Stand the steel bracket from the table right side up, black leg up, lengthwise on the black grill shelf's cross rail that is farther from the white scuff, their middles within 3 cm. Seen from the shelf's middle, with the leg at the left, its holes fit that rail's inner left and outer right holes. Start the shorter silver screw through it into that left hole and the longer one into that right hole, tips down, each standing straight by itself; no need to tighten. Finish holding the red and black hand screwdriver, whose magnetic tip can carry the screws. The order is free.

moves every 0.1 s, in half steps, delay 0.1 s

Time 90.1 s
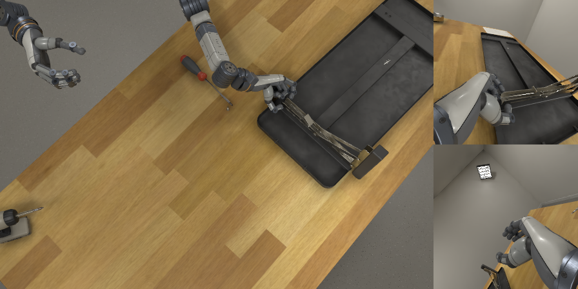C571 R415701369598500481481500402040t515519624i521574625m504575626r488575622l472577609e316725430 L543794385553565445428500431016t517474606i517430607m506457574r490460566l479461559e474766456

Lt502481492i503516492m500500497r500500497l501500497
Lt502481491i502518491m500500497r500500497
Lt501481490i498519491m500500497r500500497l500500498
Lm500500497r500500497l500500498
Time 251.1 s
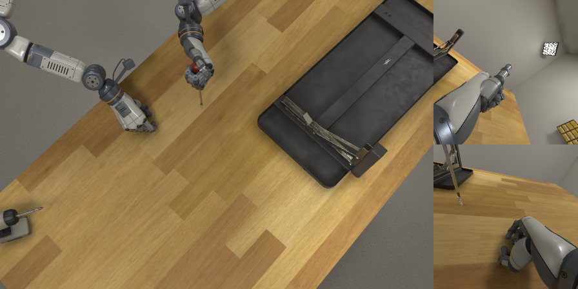C571 R440800376542590512541493409009t518530606i518564608m506543574r490540566l478539559e350731410 L473731368449504414414502551000t566405580i522464565m505467566r488468567l472462570e524714462

L568480505500510498500
L572480506500512498500
L580482507500512500500
R500496500 L583482509500512500500
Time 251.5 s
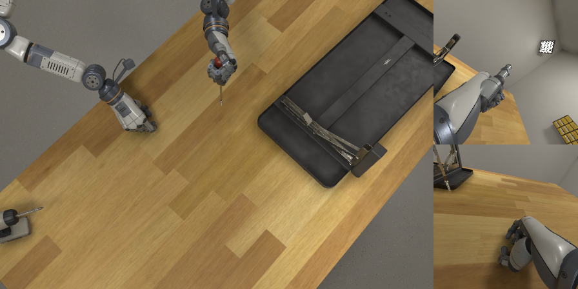C571 R440800376542590512541493409009t518530606i518564608m506543574r490540566l478539559e350731410 L487726370443504418418503557000t566405580i522464565m505467566r488468567l472462570e526702475

R500480500 L583486509500512500500
R500464500 L580488507500510500500
R508454501 L578494505500508500500
R518452501 L574498506500508502500
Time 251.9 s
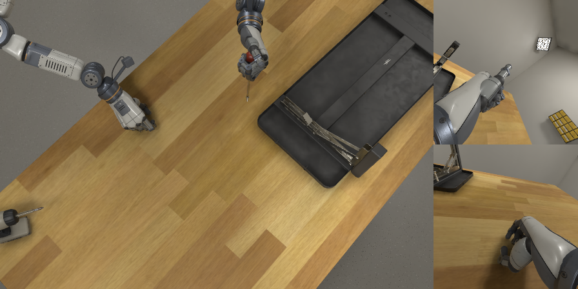C571 R440796376542590512541493409009t518530606i518564608m506543574r490540566l478539559e349728409 L505723372436504423424504564000t566405580i522464565m505467566r488468567l472462570e525695483

R538458500503498495500 L568502505500510502500
R559462498505496491500 L564502506500508500500
R571462498505496491500 L560502504500508500500
R573464498503496491500 L553502503500508500500
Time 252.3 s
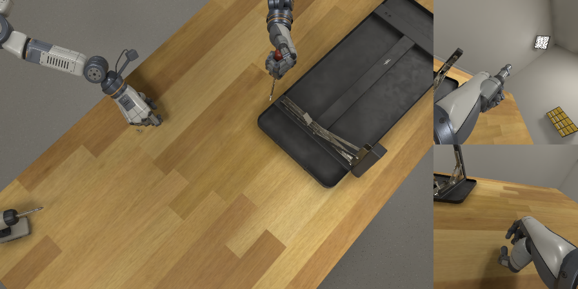C571 R448786376544588514542493410009t518530606i518564608m506543574r490540566l478539559e354723406 L521723373431504428428503569000t566405580i522464565m505467566r488468567l472462570e525695483

R571468498503496491500 L539508504
R564470497505496493500 L525510502502502502500
R559472498505496493500e554474493 L514510500
R551474500503496493500e546480496 L510508500500500500500
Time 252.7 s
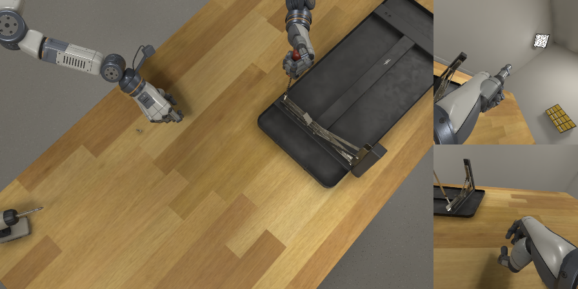C571 R464779375549585519545494411009t518530606i518564608m506543574r490540566l478539559e366720404 L530725374428504430430502572000t566405580i522464565m505467566r488468567l472462570e526696480

R530484499e526492500 L504506501
R510496498500500498500e508500501
hold
R498500500
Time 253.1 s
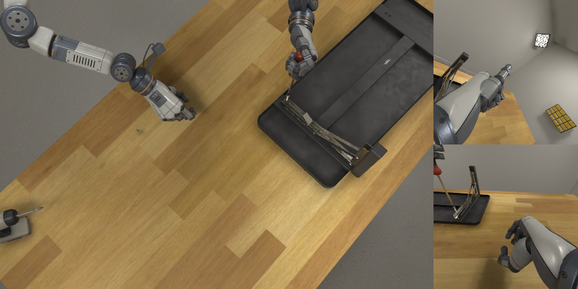C571 R471775375551583521546493412009t518530606i518564608m506543574r490540566l478539559e373717404 L531726374428504430430502572000t566405580i522464565m505467566r488468567l472462570e526697479

hold
L502500500
L504508497
L504516497
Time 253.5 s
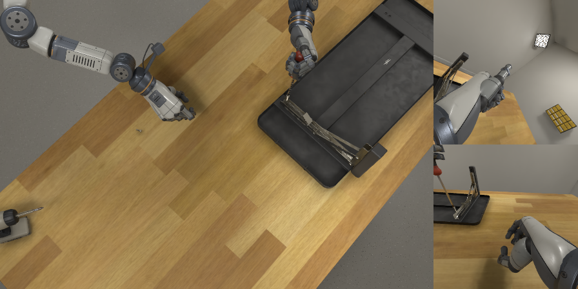C571 R471775375551583520546493412009t518530606i518564608m506543574r490540566l478539559e372717404 L531726374428504430430503572000t566405580i522464565m505467566r488468567l472462570e526697479

L504518497
L502516498
L502516498
L500516500
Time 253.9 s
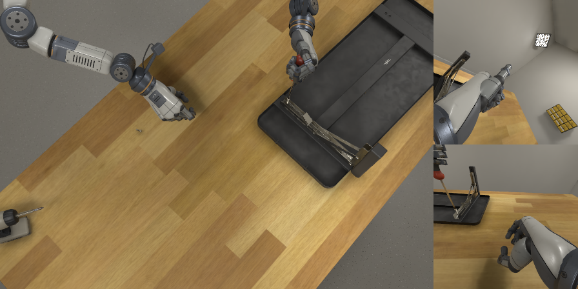C571 R471775375551583520546493412009t518530606i518564608m506543574r490540566l478539559e372717404 L532730373428504430430503572000t566405580i522464565m505467566r488468567l472462570e526699477

L500514500
L500512500
hold
L500502500
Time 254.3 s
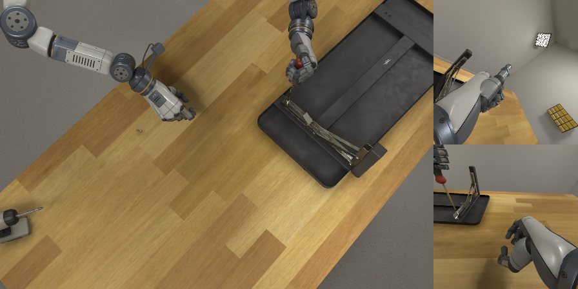C571 R471775375551583520546493411009t518530606i518564608m506543574r490540566l478539559e372717404 L532733373428504430430502572000t566405580i522464565m505467566r488468567l472462570e526700476

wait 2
L500502500
hold
L500502500
L500502500
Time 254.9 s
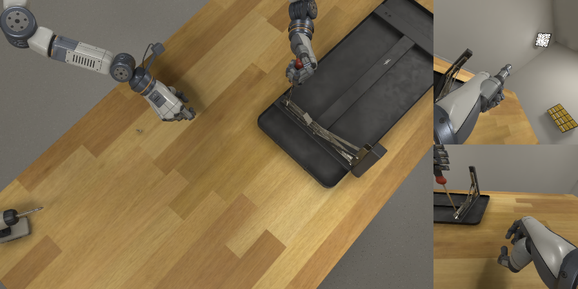C571 R471775375551583520546493412009t518530606i518564608m506543574r490540566l478539559e372717404 L532734373428504430430502572000t566405580i522464565m505467566r488468567l472462570e526701476

L500504500
hold
hold
L498502502
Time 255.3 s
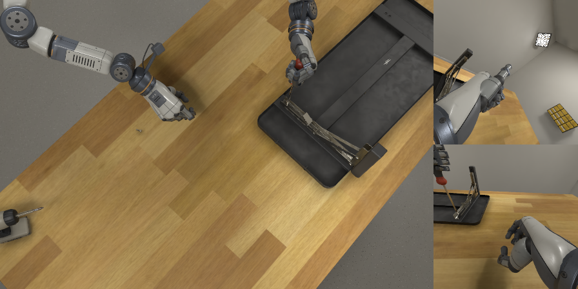C571 R471775375551583520546493412009t518530606i518564608m506543574r490540566l478539559e372717404 L532734373428504430430503572000t566405580i522464565m505467566r488468567l472462570e526701476

hold
hold
hold
hold
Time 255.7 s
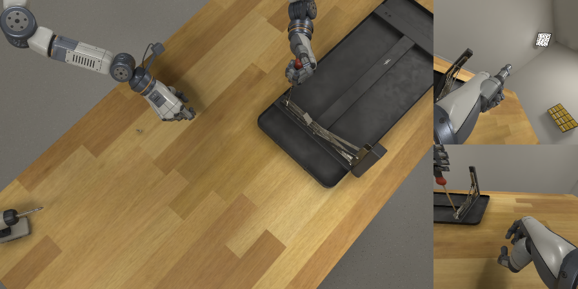C571 R471775375551583520546493412009t518530606i518564608m506543574r490540566l478539559e372717404 L532734374428504430430502572000t566405580i522464565m505467566r488468567l472462570e526701476

hold
L500500500
hold
L500498498
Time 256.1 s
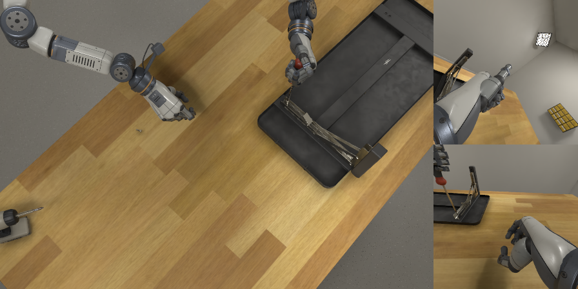C571 R471775375551583520546493412009t518530606i518564608m506543574r490540566l478539559e372717404 L532734374428504430430502572000t566405580i522464565m505467566r488468567l472462570e526700476

hold
L500496500
hold
L500496500
